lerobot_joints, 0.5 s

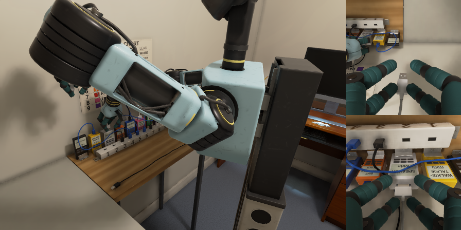R joints 72 20 -77 89 50 -96 -4, 555 -74 121, 35 -16 -92, 39 92 -2, 27, tips 19 -22 131, 19 22 131, -19 12 132, -19 -13 132. L joints 137 39 -116 101 112 -71 -56, 521 129 357, 38 -15 -92, 37 93 0, 16, tips 19 16 131, 19 -16 131, -19 -16 131, -19 12 130. Torso joints 692. Base. Camera 10 636 579, 29 -86 -42, -94 -34 5
{"right_j1.pos": 71.9, "right_j2.pos": 20.0, "right_j3.pos": -77.0, "right_j4.pos": 88.6, "right_j5.pos": 49.8, "right_j6.pos": -95.7, "right_j7.pos": -4.0, "right_grip.pos": 24, "right_thumb_x.pos": 18.6, "right_thumb_y.pos": -21.7, "right_thumb_z.pos": 130.8, "right_index_x.pos": 18.6, "right_index_y.pos": 21.8, "right_index_z.pos": 131.1, "right_middle_x.pos": -18.6, "right_middle_y.pos": 12.0, "right_middle_z.pos": 132.4, "right_ring_x.pos": -18.6, "right_ring_y.pos": -12.7, "right_ring_z.pos": 132.5, "left_j1.pos": 137.1, "left_j2.pos": 39.4, "left_j3.pos": -115.7, "left_j4.pos": 100.7, "left_j5.pos": 112.2, "left_j6.pos": -70.8, "left_j7.pos": -56.1, "left_grip.pos": 15, "left_thumb_x.pos": 18.6, "left_thumb_y.pos": 16.4, "left_thumb_z.pos": 131.1, "left_index_x.pos": 18.6, "left_index_y.pos": -16.3, "left_index_z.pos": 131.0, "left_middle_x.pos": -18.6, "left_middle_y.pos": -15.6, "left_middle_z.pos": 130.8, "left_ring_x.pos": -18.6, "left_ring_y.pos": 11.9, "left_ring_z.pos": 129.6, "t1.pos": 691.6, "forward.pos": 0.0, "left.pos": 0.0, "turn_left.pos": 0.0}

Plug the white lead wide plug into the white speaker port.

{"right_j1.pos": 71.8, "right_j2.pos": 19.9, "right_j3.pos": -77.1, "right_j4.pos": 87.8, "right_j5.pos": 49.6, "right_j6.pos": -94.9, "right_j7.pos": -4.6, "right_grip.pos": 25, "right_thumb_x.pos": 18.6, "right_thumb_y.pos": -21.7, "right_thumb_z.pos": 130.9, "right_index_x.pos": 18.6, "right_index_y.pos": 21.7, "right_index_z.pos": 131.2, "right_middle_x.pos": -18.6, "right_middle_y.pos": -0.3, "right_middle_z.pos": 127.1, "right_ring_x.pos": -18.6, "right_ring_y.pos": -0.8, "right_ring_z.pos": 128.1, "left_j1.pos": 137.1, "left_j2.pos": 39.4, "left_j3.pos": -115.7, "left_j4.pos": 100.7, "left_j5.pos": 112.2, "left_j6.pos": -70.8, "left_j7.pos": -56.1, "left_grip.pos": 15, "left_thumb_x.pos": 18.7, "left_thumb_y.pos": 16.3, "left_thumb_z.pos": 131.0, "left_index_x.pos": 18.6, "left_index_y.pos": -16.6, "left_index_z.pos": 131.1, "left_middle_x.pos": -22.6, "left_middle_y.pos": -5.5, "left_middle_z.pos": 127.4, "left_ring_x.pos": -17.6, "left_ring_y.pos": 2.0, "left_ring_z.pos": 125.7, "t1.pos": 691.6, "forward.pos": 0.0, "left.pos": 0.0, "turn_left.pos": 0.0}
